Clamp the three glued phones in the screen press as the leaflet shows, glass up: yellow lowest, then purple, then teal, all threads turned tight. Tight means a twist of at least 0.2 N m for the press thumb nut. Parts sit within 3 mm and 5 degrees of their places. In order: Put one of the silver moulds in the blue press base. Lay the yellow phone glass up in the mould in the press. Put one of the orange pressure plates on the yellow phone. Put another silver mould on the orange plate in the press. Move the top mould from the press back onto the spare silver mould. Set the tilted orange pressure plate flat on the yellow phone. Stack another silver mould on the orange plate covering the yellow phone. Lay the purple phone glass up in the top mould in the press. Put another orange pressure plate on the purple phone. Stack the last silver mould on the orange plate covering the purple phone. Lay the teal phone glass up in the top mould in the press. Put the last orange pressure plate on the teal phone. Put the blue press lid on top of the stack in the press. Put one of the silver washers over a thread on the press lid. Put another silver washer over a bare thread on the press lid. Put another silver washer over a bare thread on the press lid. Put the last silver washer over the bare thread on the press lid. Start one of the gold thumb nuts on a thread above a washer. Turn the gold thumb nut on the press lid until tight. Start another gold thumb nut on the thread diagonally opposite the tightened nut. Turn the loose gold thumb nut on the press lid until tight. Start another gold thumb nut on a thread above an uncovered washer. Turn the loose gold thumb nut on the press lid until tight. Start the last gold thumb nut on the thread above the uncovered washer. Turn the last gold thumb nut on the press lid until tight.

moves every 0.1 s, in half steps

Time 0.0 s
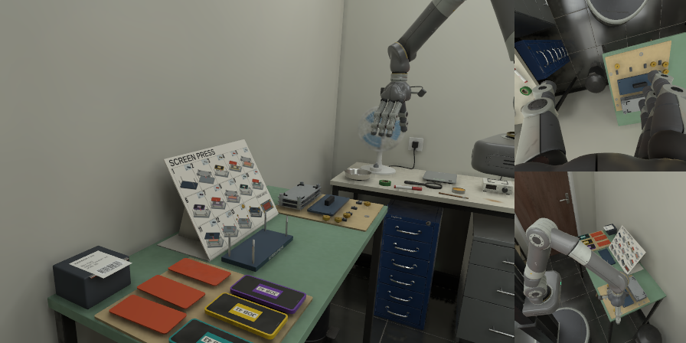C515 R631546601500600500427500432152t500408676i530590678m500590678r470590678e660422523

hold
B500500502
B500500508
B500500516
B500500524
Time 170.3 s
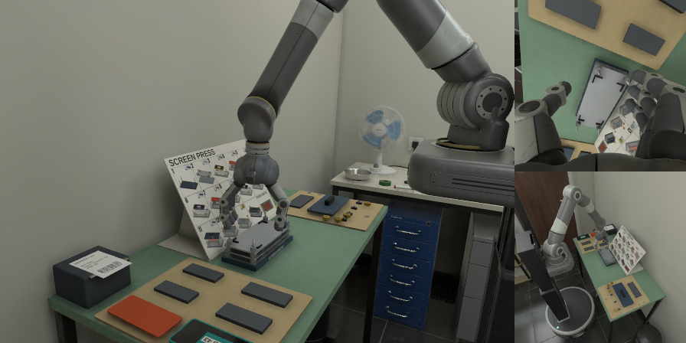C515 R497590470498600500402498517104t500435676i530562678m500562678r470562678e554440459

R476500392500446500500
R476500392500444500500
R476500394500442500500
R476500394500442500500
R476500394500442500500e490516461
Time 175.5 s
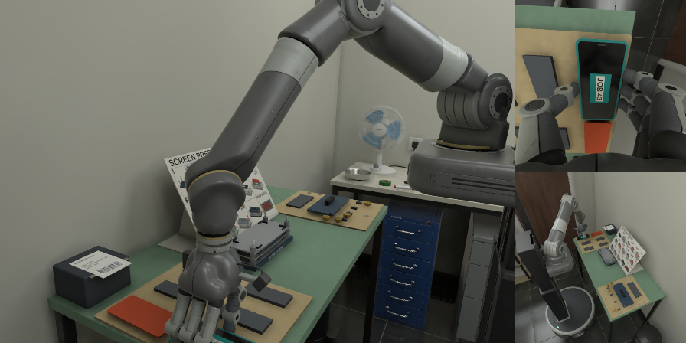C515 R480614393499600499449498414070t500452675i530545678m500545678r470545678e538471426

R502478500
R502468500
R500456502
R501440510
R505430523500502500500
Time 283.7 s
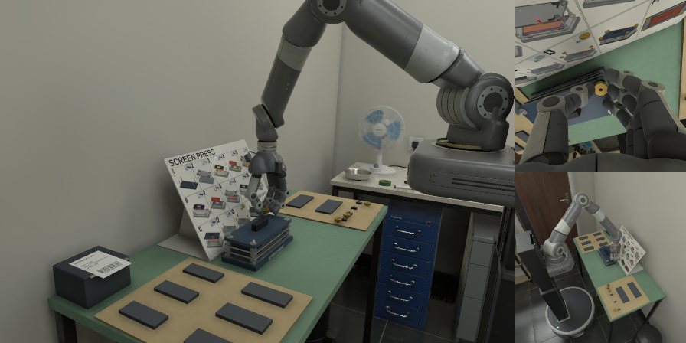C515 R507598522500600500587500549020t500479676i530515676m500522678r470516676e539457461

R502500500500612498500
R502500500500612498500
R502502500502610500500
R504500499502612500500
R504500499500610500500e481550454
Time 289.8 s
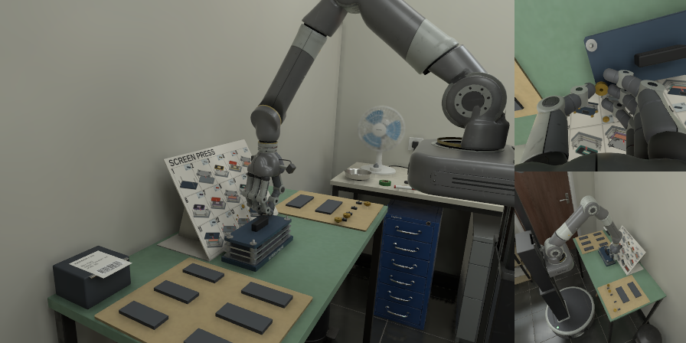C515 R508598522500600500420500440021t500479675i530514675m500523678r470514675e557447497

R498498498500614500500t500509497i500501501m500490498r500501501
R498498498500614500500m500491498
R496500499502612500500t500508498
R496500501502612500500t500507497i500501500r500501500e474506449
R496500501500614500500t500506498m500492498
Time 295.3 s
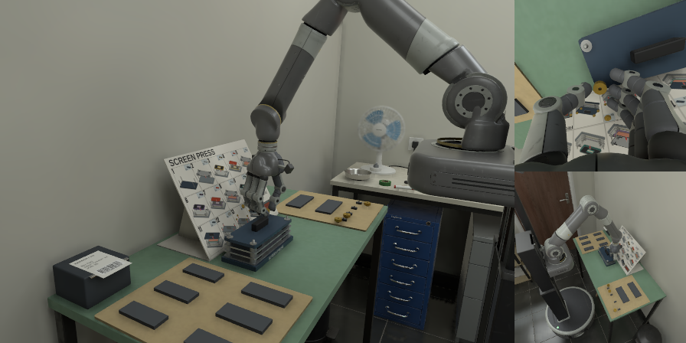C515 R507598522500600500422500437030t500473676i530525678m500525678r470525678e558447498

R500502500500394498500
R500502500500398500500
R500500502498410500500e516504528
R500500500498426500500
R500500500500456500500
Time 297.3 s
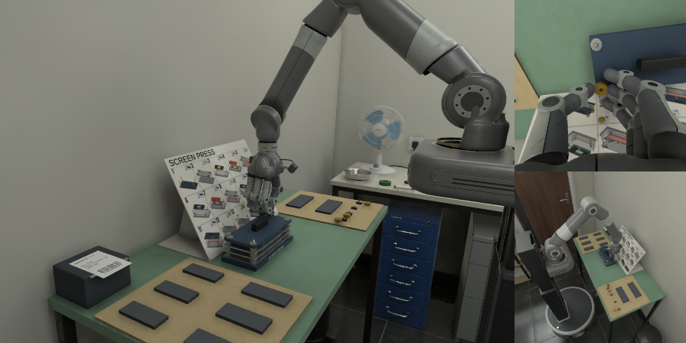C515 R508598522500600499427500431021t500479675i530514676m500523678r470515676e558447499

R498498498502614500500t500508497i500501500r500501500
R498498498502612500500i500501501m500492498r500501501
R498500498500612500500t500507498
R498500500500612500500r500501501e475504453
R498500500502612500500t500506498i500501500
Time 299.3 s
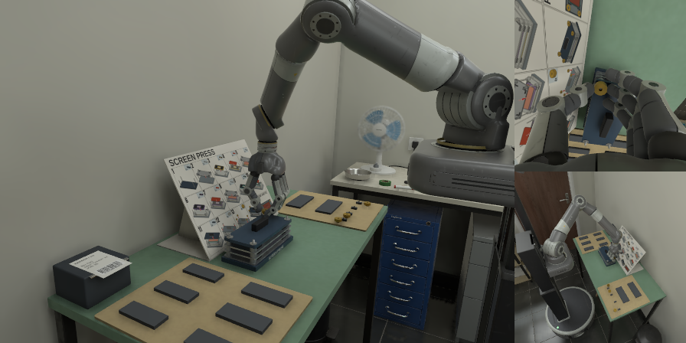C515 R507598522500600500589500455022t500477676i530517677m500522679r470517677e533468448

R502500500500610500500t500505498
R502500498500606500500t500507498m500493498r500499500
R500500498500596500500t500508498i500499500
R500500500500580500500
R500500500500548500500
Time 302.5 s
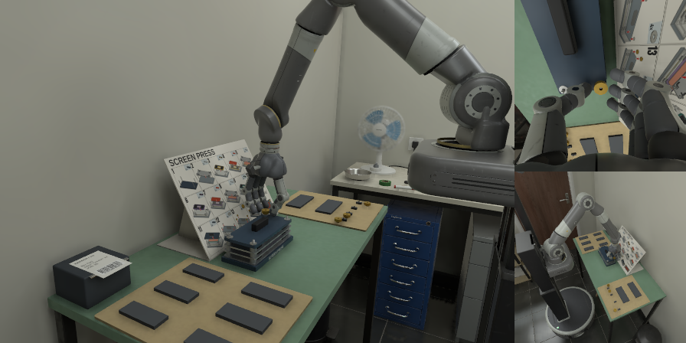C515 R508598522497600502419497559030t500472676i530525678m500526678r470525678e550448482

R500502500502422502500
R500500500500454502500
hold
hold
hold
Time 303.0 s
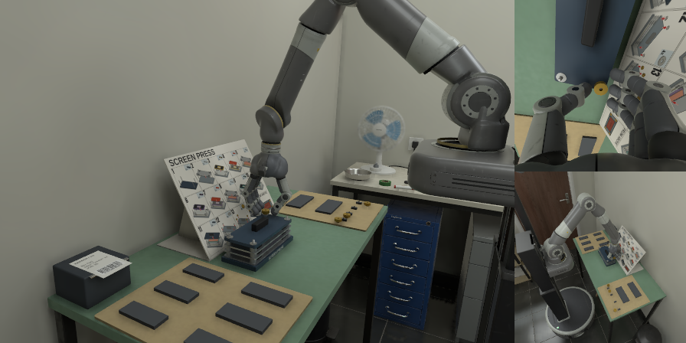C515 R508599522496600502406495533030t500472676i530525678m500526678r470525678e553446487

hold
Rt500504500i500498500m500496499r500497500
Rt500512500i500489500m500487499r500489500
Rm500488500r500489500
Rt500503498i500500499m500499499r500500499
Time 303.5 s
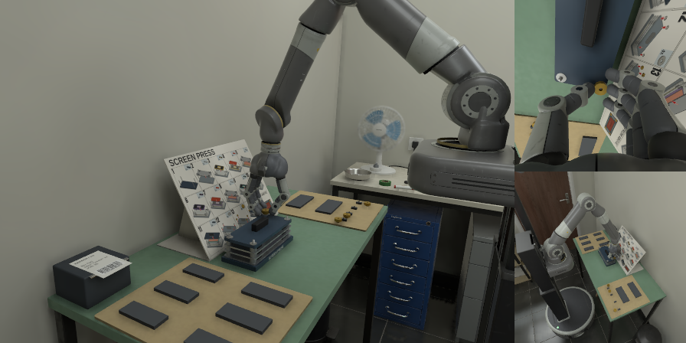C515 R508598522496600501406495533020t500478677i530516678m500521680r470516678e553446487

Rt500509495i500501498m500495496r500500498
Rt500516491i500497497m500490495r500497497
R500500500500502500500t500518491i500494497m500488495r500494497
R500498500500522500500t500519492i500492498m500485496r500493498
R498498498500546500500t500517493i500495499m500484495
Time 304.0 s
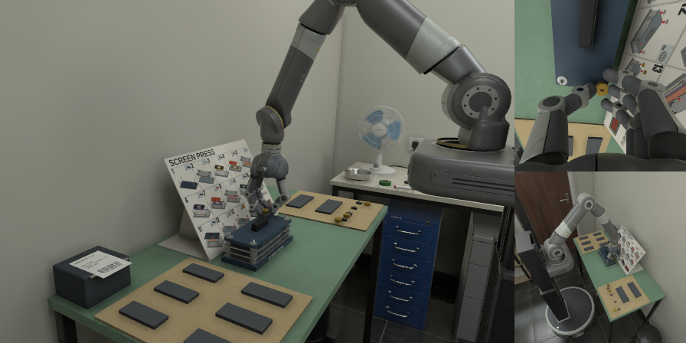C515 R508599522496600502410496544018t500482674i530512674m500523678r470512674e552447486

R496498499500564500500
R496498501500576500500m500482494r500498500
R494498501500580500500t500517493i500499500r500498500
R494498501500582500500
R496498501502582500500i500499500m500481494
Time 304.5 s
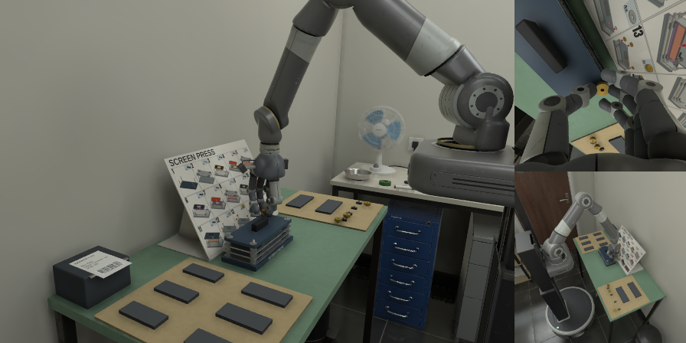C515 R508599521498600504463496593018t500482674i530509674m500524678r470509674e547449476

R496498503502582500500
R496498503500582500500
R497498505500582500500
R497498505500580500500
R499498504500580500500
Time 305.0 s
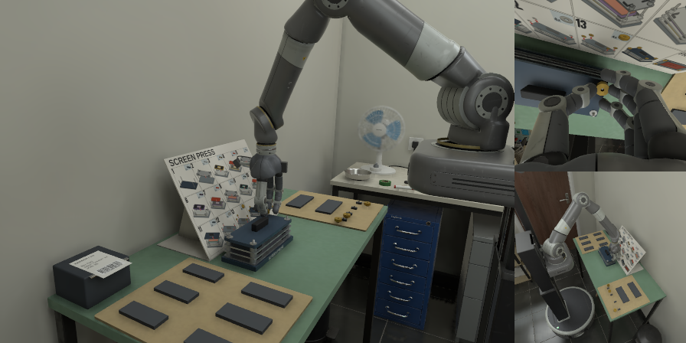C515 R507599521502600504539496592018t500482674i530509674m500524678r470508674e541455464

R499498504500582500500
R499498504500582500500
R501498504500580500500
R501498504500582500500t500517493i500499500m500479493r500499500
R503500504500582500500
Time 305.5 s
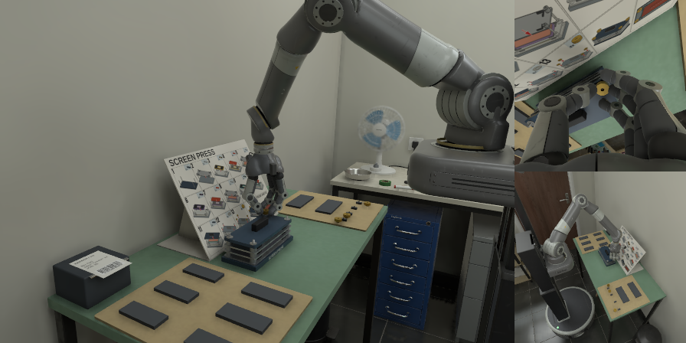C515 R506599521504600502590496544018t500482674i530509674m500524678r470508674e536463455

R503500504500580500500e483536468
R503500504500582500500
R505500503500582500500
R504500501500582500500
R504500501500582500500
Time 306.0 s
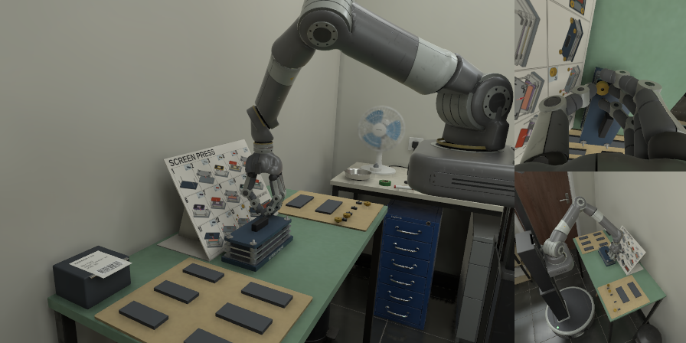C515 R506599522504600498592496462019t500482675i530508674m500524679r470508674e532472448

R504500501500584500500
R507500503500584498500
R509500507500582498500
R511500504500580500500
R510500501500574500500t500518493i500499500m500478493r500499500
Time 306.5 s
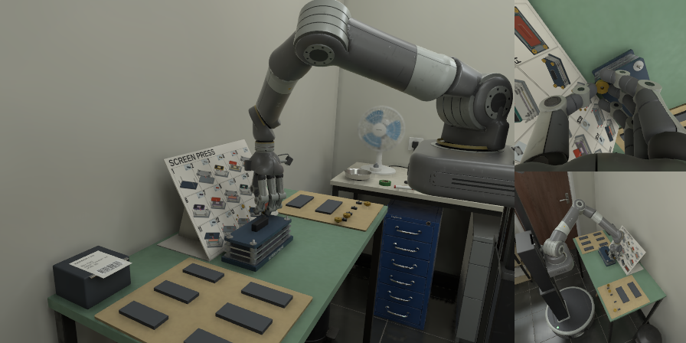C515 R506598522501600496540496408018t500482675i530508674m500524679r470507674e529480443

R508502501500562498500m500478492
R510502501500536498500
R512502498
Rt500516493
R512502498500502498500
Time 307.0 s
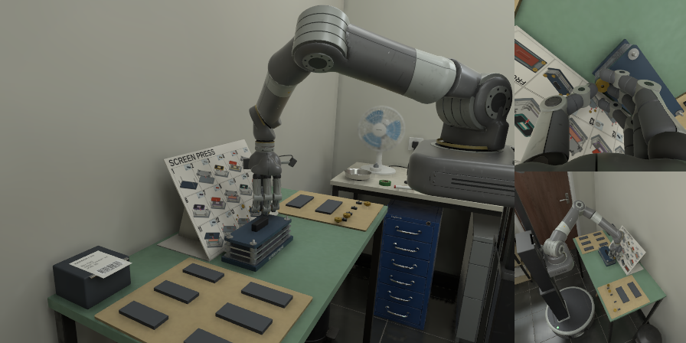C515 R506598523500600496518496402016t500483675i530507674m500522679r470507674e529483441

hold
hold
R502498500500500500500
hold
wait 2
R500500500500500500500
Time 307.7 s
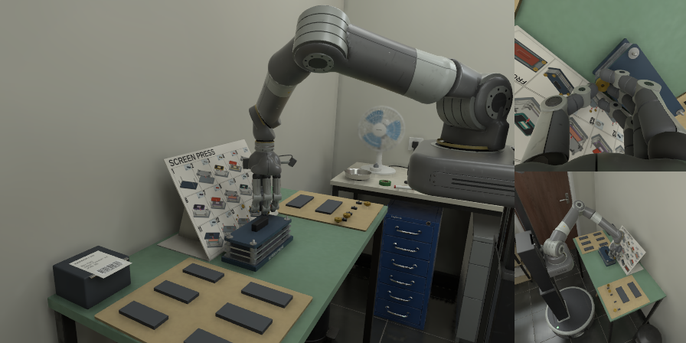C515 R505598523500600496518496402015t500484675i530507674m500522679r470507674e529484440

Rt500515494i500499500m500478492r500499500
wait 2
R504500499t500511496m500483494
R508502499t500504498m500494498
R514504498498502498500t500499500i500501500m500501500r500501500
Rt500498500i500503500m500502500r500503500
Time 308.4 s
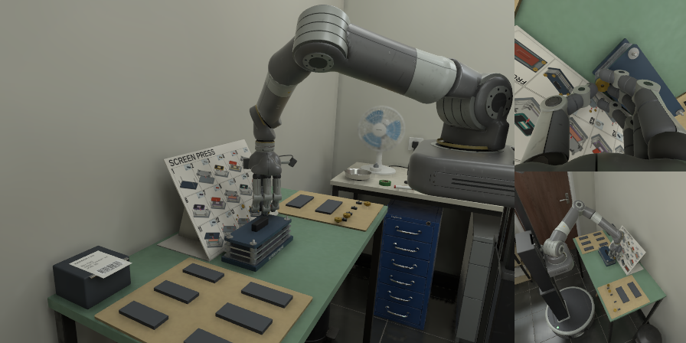C515 R506598523500600496518496402018t500482675i530506674m500523679r470506674e529483441

R512504498t500498499i500504500m500503500r500504500
Rt500497500i500505501m500504500r500505501
Rt500493499i500513502m500507499r500513502
Rt500492500i500513503m500504499r500514503
Rt500492500i500512503m500499499r500512503
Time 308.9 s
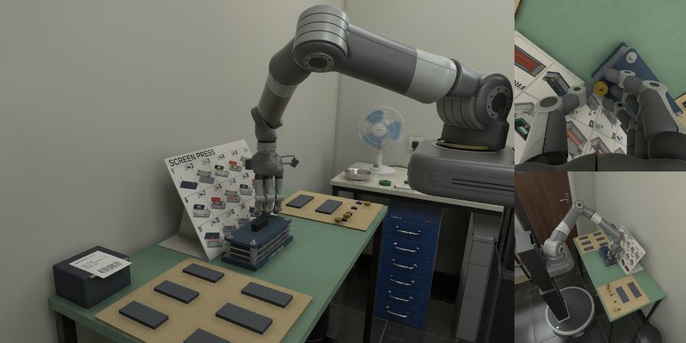C515 R507599522501600495517495402032t500475675i530518676m500530678r470518676e529483441

Rt500496501i500507502r500507502
Rt500499500m500497500r500504501
Ri500502501m500498500
Rt500501500
R500498500
hold
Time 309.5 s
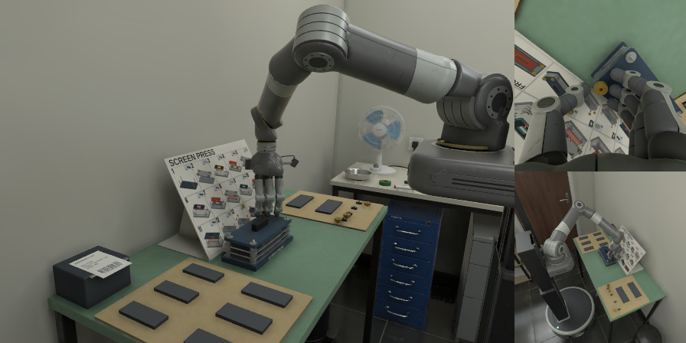C515 R507598522501600495517495402032t500471676i530526678m500526678r470525678e529483441

R500498500
R500494502
R507478505
R518462512500498500500
R545462530500486500500
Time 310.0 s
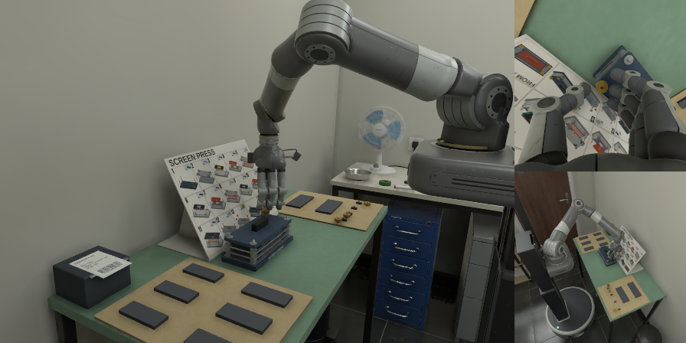C515 R510593524501600496520496402032t500471676i530526678m500526678r470525678e530480441

R569472546500474500500
R581486557500464500500
R583496559500456500500
R585500558502452500500
R585500558502448500500
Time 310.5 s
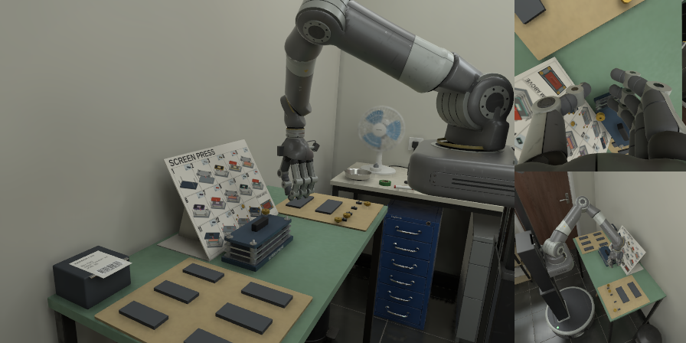C515 R533590540501600497557496418032t500471676i530526678m500526678r470525678e532469457

R585500558502442500500
R585500558502440500500
R585498558502438500500
R585498556502436500500
R585498556500434502500
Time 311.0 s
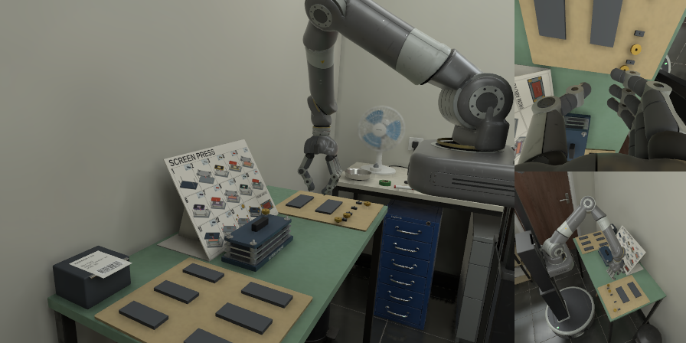C515 R557590556502600499593498464032t500471676i530526678m500526678r470525678e540459480

R585500558500434502500
R585500558502436500500
R585498558502438500500
R585498558500440502500
R587500558500442502500
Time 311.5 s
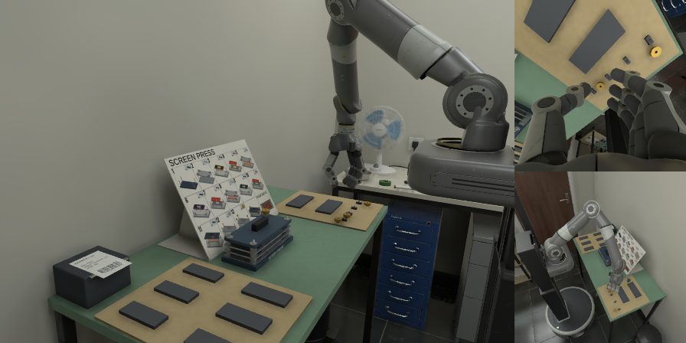C515 R578590571501600500598499519032t500471676i530526678m500526678r470525678e557452504

R587502558500444500500
R583506557500450500500
R581514557500456500500
R581524555500462500500
R571542546500474502500
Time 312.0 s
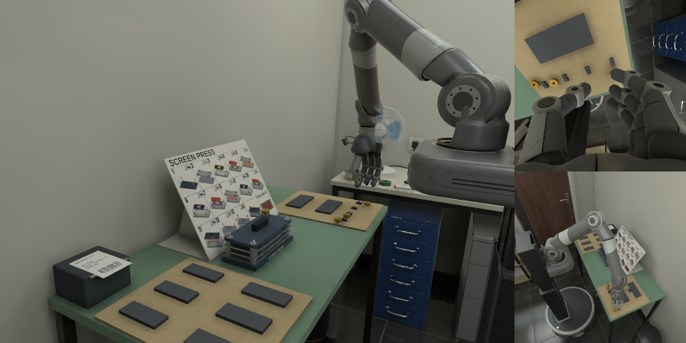C515 R604595589500600499577500563032t500471676i530526678m500526678r470525678e574454524

R556556538500486502500e535546560
R533554521502494500500
R511544508
R500524500
hold
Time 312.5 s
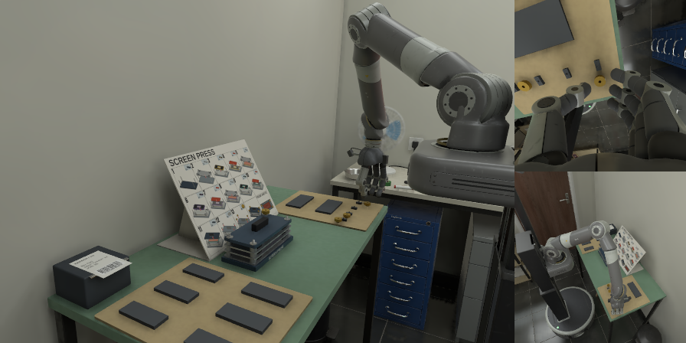C515 R610606593500600500574500567032t500471676i530526678m500526678r470525678e579464534

hold
hold
hold
hold
hold
R502520500
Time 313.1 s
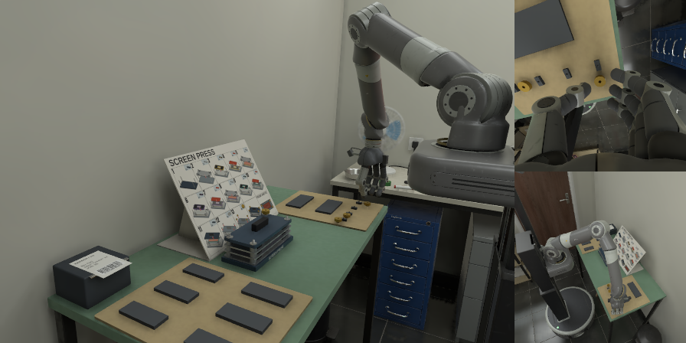C515 R610606593500600500575500567032t500471676i530526678m500526678r470525678e579463534

R502540500
R502538500
R500522500
R500512500
R500512500
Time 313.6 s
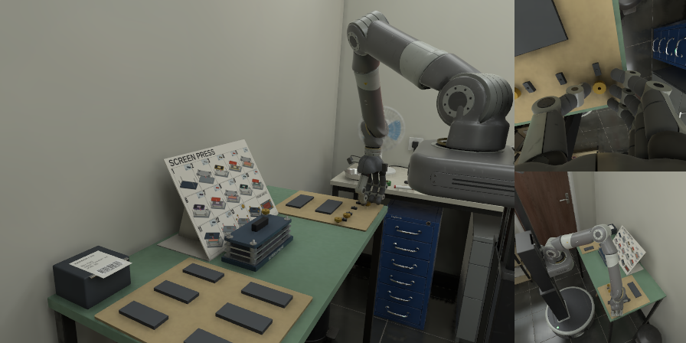C515 R610614593500600500575500567032t500471676i530526678m500526678r470525678e580468537

R500510500
R500506500
hold
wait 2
Rt500504500i500495500m500495500r500496500
hold
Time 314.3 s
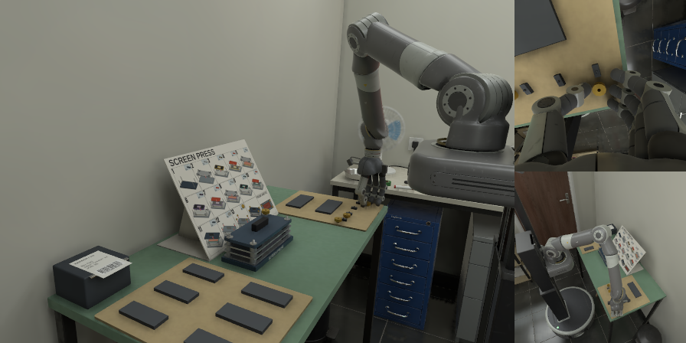C515 R610615593500600500575500567030t500472676i530525678m500525678r470525678e580469538

Rt500504500i500494500m500495500r500496500
Rt500504500i500495500m500495500r500496500
Rt500504500r500496500
Rt500503499i500498499m500498499r500499500
Rt500510497i500495498m500495498r500497499
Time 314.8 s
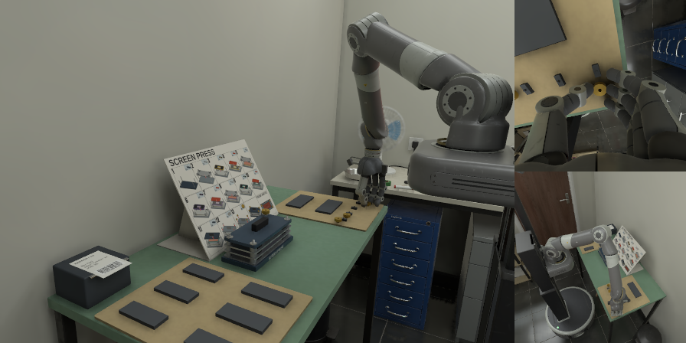C515 R610615593500600500575500567021t500476676i530518678m500521679r470519678e580469538

R500502500t500516493i500492496m500491496r500494497
R500500500t500515494i500494497
R500496500t500513495i500495498m500488496r500495498
R500490500t500510497i500498500m500486496r500497500
R500484500t500508497m500484495
